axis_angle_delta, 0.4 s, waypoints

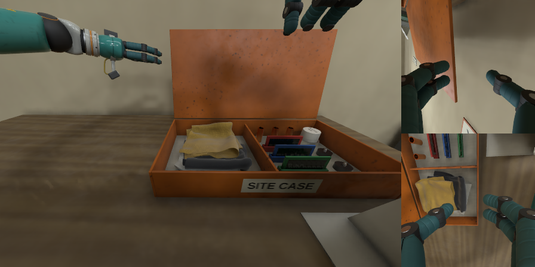R 422 -133 319, 7 1 -100, -100 0 -7, 41, tips 0 -29 146, 12 28 146, -12 29 147. L 720 160 277, 56 -80 -21, 80 59 -11, 50, tips 0 34 145, 12 -34 146, -12 -34 146. Base. Head 0 28. Camera 199 0 269, 88 0 -47, 0 -100 0

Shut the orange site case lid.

right position: -0.3 -0.1 0.3; rotation: 0.13 0.64 0.76 0.2; gripper: 4.2; thumb: 0.0 0.0 -0.1; index: 0.0 0.0 0.0; middle: 0.0 0.0 0.0
left position: 0.7 -0.2 0.2; rotation: -0.89 -0.28 0.35 2.3; gripper: 5.0; thumb: 0.0 0.0 0.0; index: 0.0 0.0 0.0; middle: 0.0 0.0 0.0
base: 0.0 0.0 0.0
